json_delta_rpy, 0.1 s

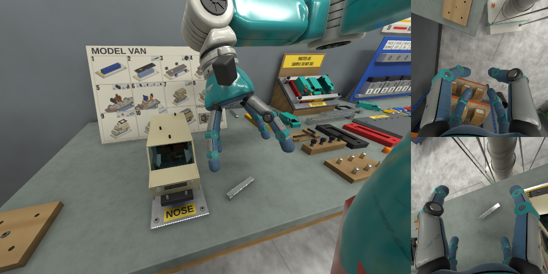R 249 -236 110, -52 2 -86, 86 0 -52, 126, tips 0 -71 123, 71 0 124, 0 71 123, -70 0 124. L 353 279 240, 0 0 -100, -78 -62 0, 44, tips 0 29 123, 29 0 123, 0 -28 123, -29 0 123. Base. Head -41 32. Camera 144 -58 251, 64 -55 -53, -65 -76 0

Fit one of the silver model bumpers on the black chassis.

{"right": {"position": {"x": -1.5, "y": -0.4, "z": -14.3}, "rotation": {"roll": -0.5, "pitch": 1.2, "yaw": -0.3}}}
